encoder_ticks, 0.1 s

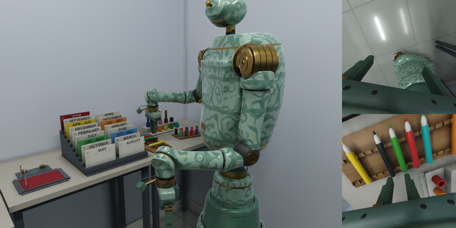R joints -8 45 6 109 82 -122 26, 311 -464 877, -4 -11 -99, 42 -91 9, 26. L joints 2 -1 2 98 39 -119 38, 355 247 775, 0 0 -100, 0 -100 0, 110. Torso joints 413. Base. Camera 474 1032 1321, -17 -96 -23, -98 18 -1
1962,2565,2117,3284,2984,654,2346,26,2075,2037,2069,3162,2494,697,2482,110,413,0,0,2048

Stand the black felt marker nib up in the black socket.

2112,2552,1959,3196,3052,528,2431,26,2075,2037,2069,3161,2494,699,2482,110,413,0,0,2048
